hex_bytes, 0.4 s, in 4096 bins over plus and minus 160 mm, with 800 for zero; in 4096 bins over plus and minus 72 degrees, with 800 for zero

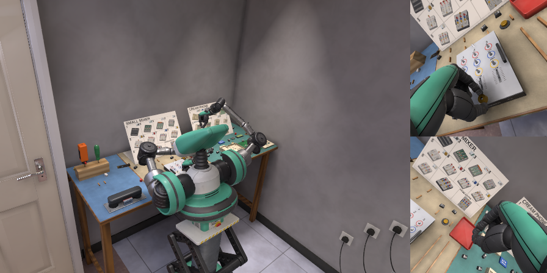R 49 773 1667, -2 100 1, -76 -2 65, 0, tips 14 41 123, 17 53 125, 7 44 68, -10 41 61, -22 41 55. L -14 1016 1464, 0 100 0, 76 0 -65, 7, tips 15 -30 125, 15 -60 126, 6 -44 74, -10 -40 66, -21 -39 59. Base. Camera 1065, 4 45 89, 100 -8 0

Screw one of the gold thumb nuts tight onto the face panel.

800800800800800800FF18008008008008008008008008008008008008008008008007FB8057FF7FF8D5FFF80679F7DE81B8717D08037F37CB8018007C28117FA7D7800800800
